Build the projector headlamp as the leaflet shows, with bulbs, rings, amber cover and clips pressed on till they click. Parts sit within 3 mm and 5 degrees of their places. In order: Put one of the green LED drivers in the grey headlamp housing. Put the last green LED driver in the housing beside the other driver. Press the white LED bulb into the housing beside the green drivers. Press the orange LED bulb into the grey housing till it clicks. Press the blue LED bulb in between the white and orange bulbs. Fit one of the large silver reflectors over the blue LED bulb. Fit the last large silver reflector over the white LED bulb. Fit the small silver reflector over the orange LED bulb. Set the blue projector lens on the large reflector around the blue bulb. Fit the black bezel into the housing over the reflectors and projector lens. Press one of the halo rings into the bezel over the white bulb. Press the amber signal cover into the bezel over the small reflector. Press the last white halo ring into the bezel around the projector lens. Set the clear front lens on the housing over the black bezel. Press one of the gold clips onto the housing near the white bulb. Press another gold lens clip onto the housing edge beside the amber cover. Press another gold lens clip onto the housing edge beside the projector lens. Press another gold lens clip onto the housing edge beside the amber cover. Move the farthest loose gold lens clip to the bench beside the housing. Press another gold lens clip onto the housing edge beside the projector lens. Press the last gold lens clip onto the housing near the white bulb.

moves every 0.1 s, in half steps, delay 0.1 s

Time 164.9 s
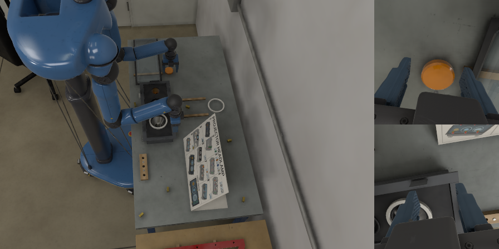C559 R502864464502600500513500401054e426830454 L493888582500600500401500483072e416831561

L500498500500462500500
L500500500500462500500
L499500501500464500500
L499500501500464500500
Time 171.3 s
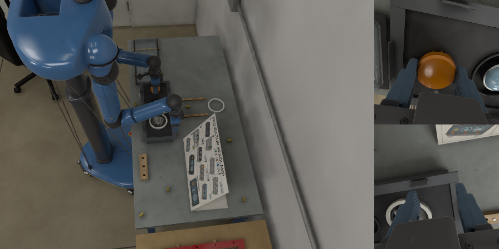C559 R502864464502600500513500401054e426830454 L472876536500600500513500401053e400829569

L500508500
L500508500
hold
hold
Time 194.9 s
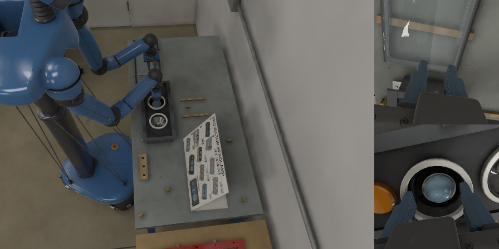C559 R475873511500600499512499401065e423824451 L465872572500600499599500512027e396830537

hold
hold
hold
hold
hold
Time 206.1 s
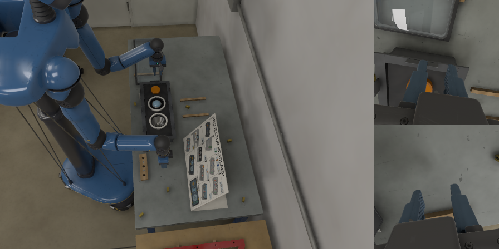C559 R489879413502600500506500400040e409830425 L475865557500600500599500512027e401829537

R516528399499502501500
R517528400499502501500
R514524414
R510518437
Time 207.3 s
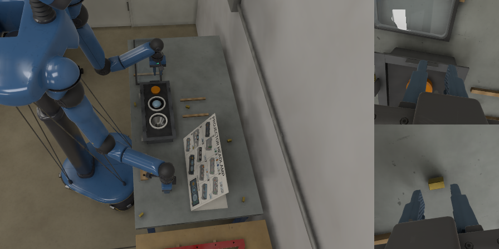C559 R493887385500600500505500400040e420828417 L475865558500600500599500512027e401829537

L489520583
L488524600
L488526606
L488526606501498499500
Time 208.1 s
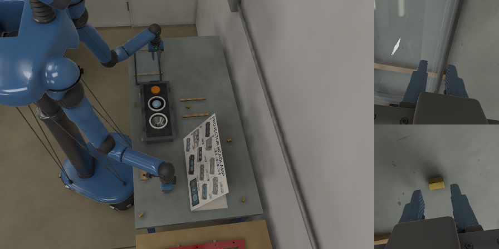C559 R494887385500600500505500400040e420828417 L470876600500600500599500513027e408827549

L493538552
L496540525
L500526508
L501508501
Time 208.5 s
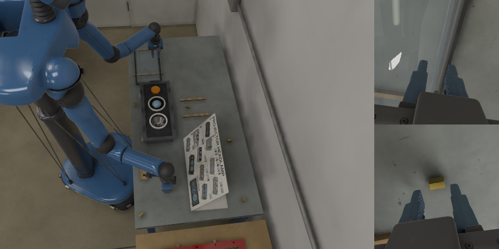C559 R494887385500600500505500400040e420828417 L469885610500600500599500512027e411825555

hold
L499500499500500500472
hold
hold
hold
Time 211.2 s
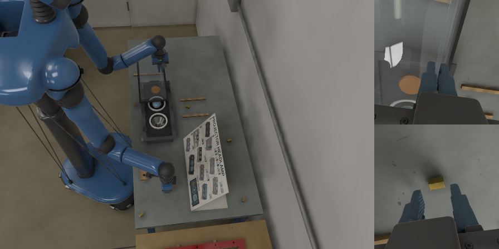C559 R494887385500600500505500400040e420828417 L480861557503600501599497513006e405829537

L520500398497502503500
L520500398
L520500398498500504500
L520500398498500504500
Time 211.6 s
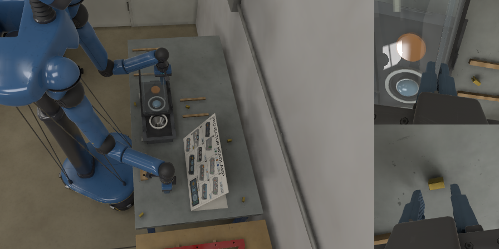C559 R494887385500600500505500400040e420828417 L485862534502600501599498513006e408828533

L520500398
L520500400
L518498416499502501500
L513498437
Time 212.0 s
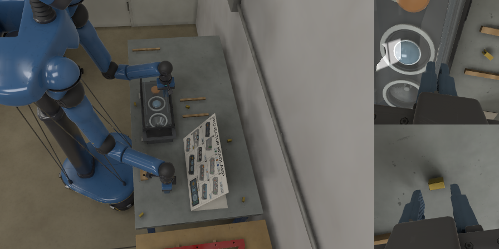C559 R494887385500600500505500400040e420828417 L490862510501600500599499513006e415826526

L507498466
hold
L500498500
hold
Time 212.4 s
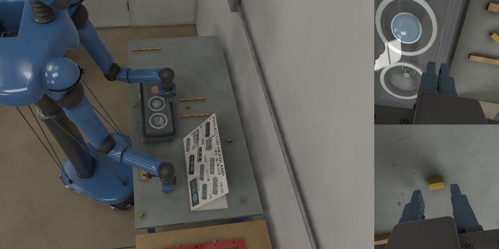C559 R494887385500600500505500400040e420828417 L491862504501600500599499512006e416825524

L500498500500500503500
L497502500
L497506500
L497508500
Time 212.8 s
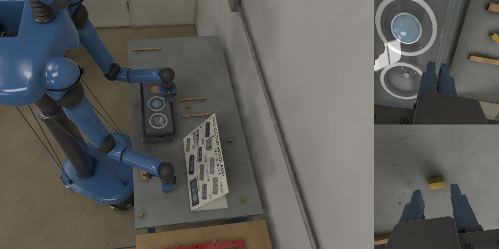C559 R494887385500600500505500400040e420828417 L491863504500600500599500512006e416825525

L499506501
L499508501
L500508500
L499508499
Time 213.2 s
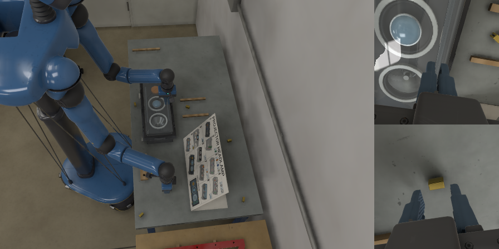C559 R494887385500600500505500400040e420828417 L491865504500600500599500512006e416826525

L499508499
L499508501
L499508501
L499508501
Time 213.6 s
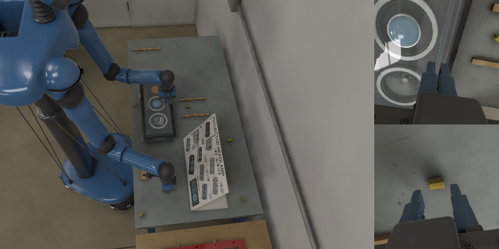C559 R494887385500600500505500400040e420828417 L491867504500600500599500512006e415826525

L499508499
L499508499
L500506500
L499502501
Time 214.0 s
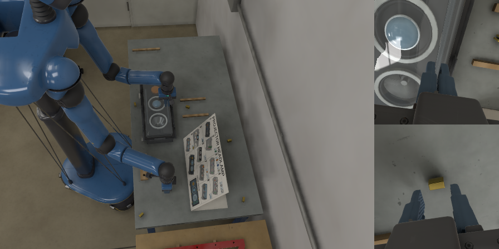C559 R494887385500600500505500400040e420828417 L491870504500600500599500512006e415826525

hold
hold
hold
R500518500500502500500
R501532499500502500460
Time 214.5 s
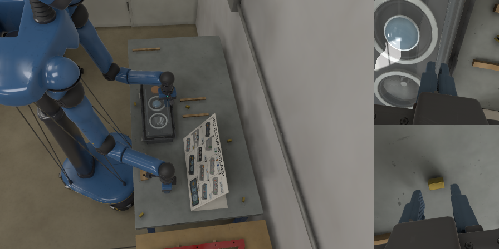C559 R494889385500600500504500400040e420828417 L491870504500600500599500512006e415826525

R501524499 L500500500
hold
hold
hold
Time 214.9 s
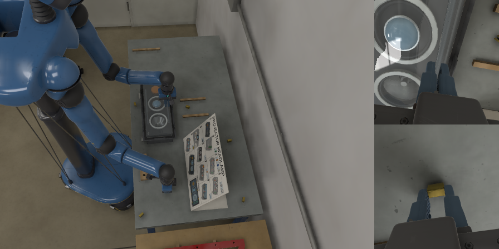C559 R494892385500600500504500400023e421828417 L491870504500600500599500512006e415826525

hold
hold
hold
L500502500500500500514
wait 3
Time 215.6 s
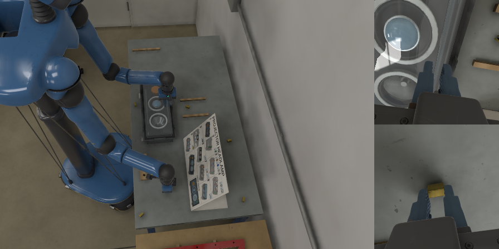C559 R494892385500600500504500400023e421828417 L491871504500600500599500512020e415826525

hold
hold
R500486503 L500486500
R497464508 L501466501
R490452522 L514458506500506500520
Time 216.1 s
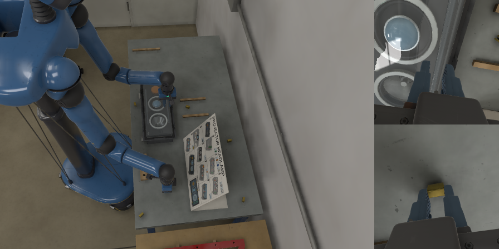C559 R494890385500600500504500400023e420828417 L491868504500600500599500512020e416826525

R478454544 L528468513500512500500
R469462566500498500500 L546490521500518500500
R463466585 L564514531500526500500
R460466593500498500500 L573536536500530500500
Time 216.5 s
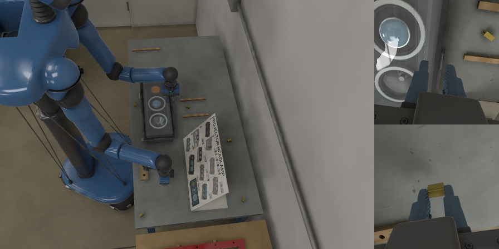C559 R489880396500600500504500400023e411830422 L499864507500600500600500501039e424822525

R459466594501496501500 L573556533500530500500
R457468593 L568568530500528497500
R457468593501498501500 L565572530500528497500
R456468594501496499500 L558566525500524497500
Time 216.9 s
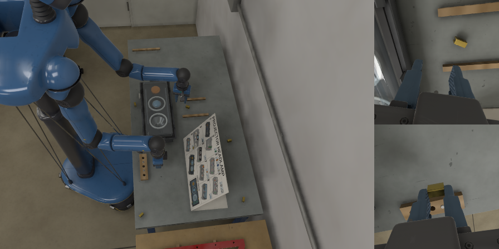C559 R481874414500600499506499400023e403831425 L512875514499600500598501481040e434818526

R457468596 L546554521500518497500
R457468596503498500500 L528534513500512497500
R457468596503498497500 L513514505
R457472596503496497500
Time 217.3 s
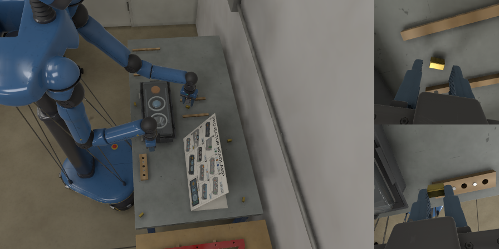C559 R470865438501600500509500400023e394830424 L523887519500600500594500467040e446809527

R459478597504496496500 L499498499500500500500
R459490594
R460502590501498501500 L500500500
R470514571501498504500
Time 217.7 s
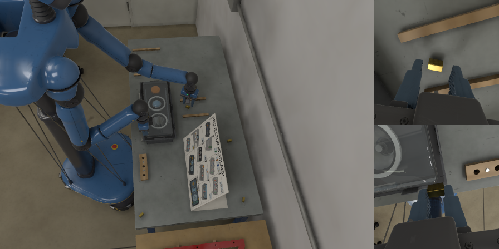C559 R461862458504600501511500401023e394830421 L523887518500600500594500467040e446809527

R481528544500498506500
R489526524500500506500
R495512510500500503500
R499502501
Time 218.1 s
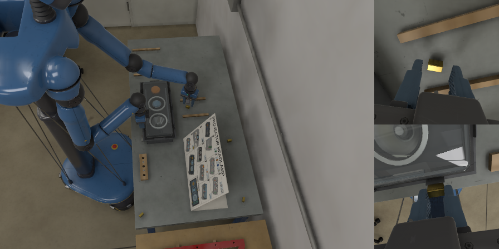C559 R457866467500600500511500401023e395830421 L523887519500600500594500467040e446809527

hold
hold
R500502500499500501500
R500504500498500504500
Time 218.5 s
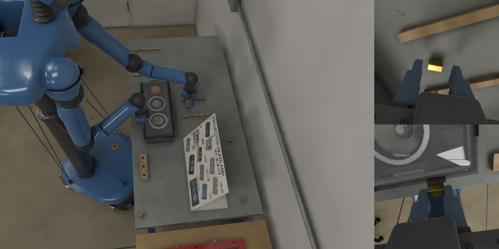C559 R457867467500600500512500401023e395830421 L523887518500600500594500467040e446809527

R500506500
R500508500
R499510499
R499510499
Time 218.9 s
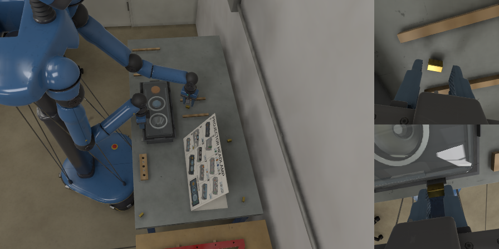C559 R457868467498600500512500401023e395830422 L523887518500600500594500467040e446809527

R500510500
R500508500
R499508501
R499510501
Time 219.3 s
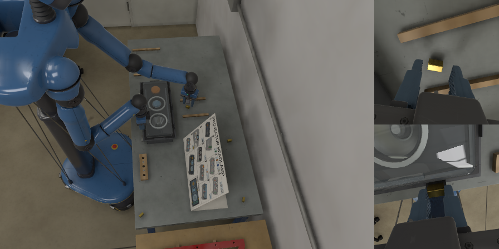C559 R457870467499600500512500401023e395830421 L523887518500600500594500467040e446809527

R500510500
R500508500
R500506500
hold
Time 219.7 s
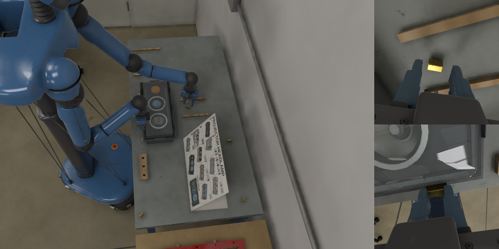C559 R457872467499600500512500401023e395830421 L523887518500600500594500467040e446809527

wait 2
R499504499
R499510499
R497514497
R497518497
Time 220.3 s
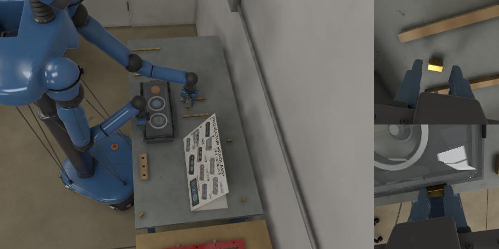C559 R457873467499600500512500401023e394830421 L523887518500600500594500467040e446809527

R497522497500500503500
R496526496
R496530496
R496536496
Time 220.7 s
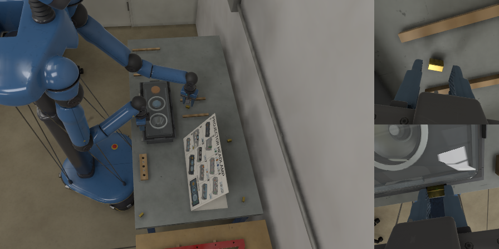C559 R457873467500600500512500401023e394830421 L522887518500600500594500467040e446809527

R495540494
R500500500500500503500
hold
hold
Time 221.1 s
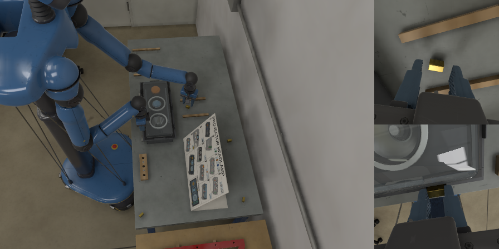C559 R457873467499600500512500401023e394830421 L523887519500600500594500467040e446809527

hold
L497498500
hold
L500506500
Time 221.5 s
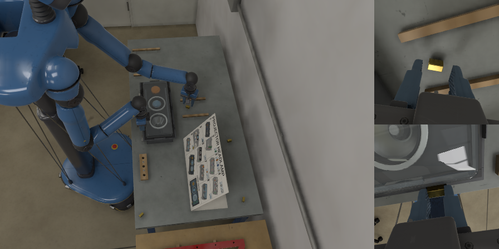C559 R457873467499600500512500401023e394830421 L523887518500600500594500467040e446809527

R497500500499500501500 L497514500
L496518498
L497520500
L499516501
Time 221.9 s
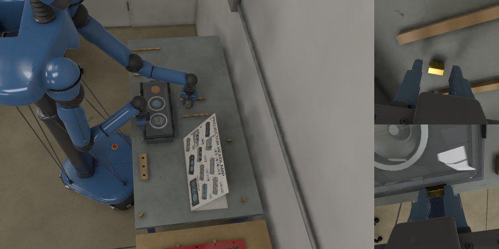C559 R457873467499600500512500401023e394830421 L522890518500600500594500467040e446809526

L499508501
hold
hold
L500498500500500500460
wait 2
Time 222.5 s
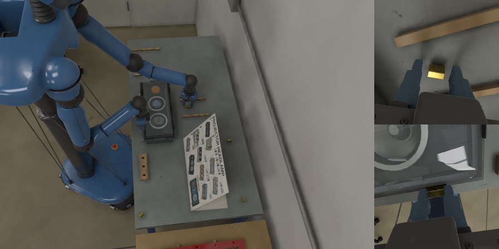C559 R457873467499600500512500401023e394830421 L522892518500600500594500467040e447808526

L499500499
hold
hold
R499500501500500503500
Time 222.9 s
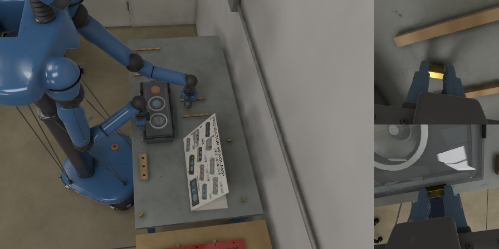C559 R457873467499600500512500401023e394830421 L522892518500600500594500467023e447808526

hold
hold
R497500500500500500510
R497500500500500500508
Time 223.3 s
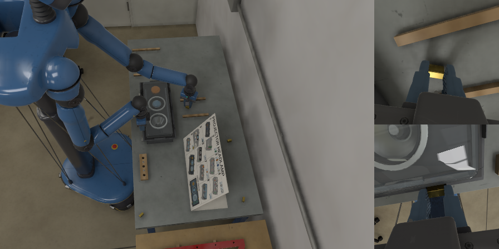C559 R457873467499600500512500401023e394830421 L522892518500600500594500467023e447808526

hold
R500500500
R501490499 L499490501500502500500
R502468496 L499466501500504500500
